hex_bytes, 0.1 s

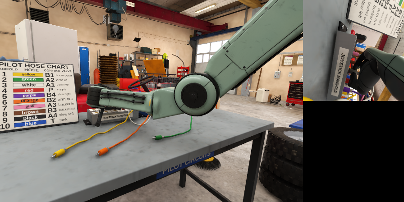R -179 175 775, 49 38 78, -81 -14 57, 1, tips 21 41 128, 24 68 131, 9 54 75, -14 51 68. Camera 1100, 1 18 98, 100 -4 0

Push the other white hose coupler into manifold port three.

80E7FB8117FA7F5813FFF7EC8007FF800800800800800800800800800
